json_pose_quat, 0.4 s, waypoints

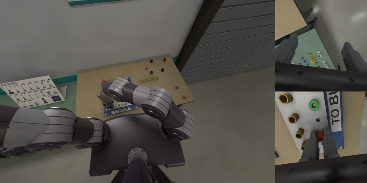R 303 189 61, 0 0 -100, -99 -14 0, 15. L 56 484 309, 0 -1 -100, -89 45 -1, 94. Base. Camera 4 -3 868, 46 -5 -89, -9 -100 0
{"right": {"position": [0.303, 0.189, 0.061], "rotation": [0.001, 0.756, -0.655, 0.000], "gripper": 0.015}, "left": {"position": [0.056, 0.484, 0.309], "rotation": [0.001, 0.523, -0.852, 0.004], "gripper": 0.094}, "base": [0.000, 0.000, 0.000]}

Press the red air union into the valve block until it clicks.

{"right": {"position": [0.302, 0.189, 0.058], "rotation": [0.000, 0.756, -0.654, 0.000], "gripper": 0.000}}
